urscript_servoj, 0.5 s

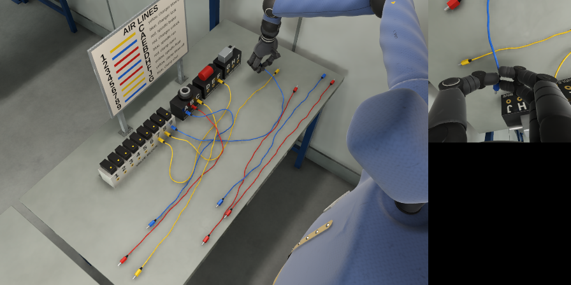R joints 92 62 -119 75 -60 5 35, 780 -700 945, 7 -2 -100, 33 94 0, 0, tips 0 -12 158, 15 7 159, -15 10 160. Torso joints 895. Base. Camera 125 410 2230, 36 -42 -83, -76 -65 0
servoj([1.6053, 1.0765, -2.0824, 1.3061, -1.0465, 0.0927, 0.6030])
rq_move(255)
set_thumb([0.000, -0.012, 0.158])
set_index([0.015, 0.007, 0.159])
set_middle([-0.015, 0.010, 0.160])
set_torso([0.895])
set_base([0.000, 0.000, 0.0000])

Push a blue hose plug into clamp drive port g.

servoj([1.5594, 0.9457, -2.1038, 1.2383, -0.9613, 0.1374, 0.2589])
set_thumb([0.000, -0.009, 0.156])
set_index([0.015, 0.005, 0.158])
set_middle([-0.015, 0.006, 0.158])
set_torso([0.897])
set_base([0.000, 0.000, -0.0002])
